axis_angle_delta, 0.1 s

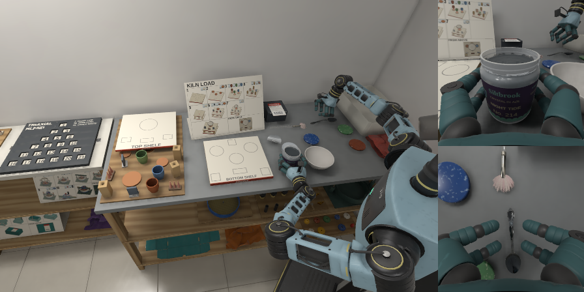R 432 -628 62, 21 21 -95, 69 -72 0, 30, tips 19 -23 109, 19 23 109, -19 23 109, -19 -23 109. L 435 -224 52, 59 -80 -9, -80 -59 0, 77, tips 19 45 131, 19 -48 131, -19 -48 131, -19 45 131. Base. Camera 302 613 918, 38 -58 -72, -83 -56 2

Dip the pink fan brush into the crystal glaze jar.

right position: 2.4 2.9 3.9; rotation: -0.65 0.75 -0.12 3.7; gripper: 3.6; thumb: 0.0 -0.4 0.2; index: 0.0 0.4 0.2; middle: 0.0 0.4 0.2; ring: 0.0 -0.5 0.2
left position: 0.0 0.0 0.0; rotation: -0.96 -0.12 -0.24 0.1; gripper: 6.2; thumb: 0.0 -2.7 -0.4; index: 0.0 4.3 -0.8; middle: 0.0 4.2 -0.8; ring: 0.0 -4.1 -0.9
base: 0.0 0.0 0.0
